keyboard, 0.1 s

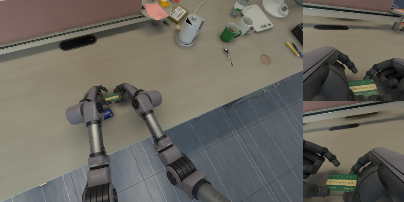R -26 917 396, -64 74 -20, -18 10 98, 19, tips 15 23 124, 23 70 125, 5 44 65, -12 41 57, -27 38 53. L -72 891 383, 63 74 22, 43 -10 -90, 31, tips 15 -15 124, 23 -78 126, 5 -44 74, -11 -40 66, -27 -38 60. Base. Camera 929, 15 91 38, 99 -16 0

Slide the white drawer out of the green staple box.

R> f1 x15 middle 0 1 -1 ring 0 1 -2 little 0 1 -2 L> d2 f7
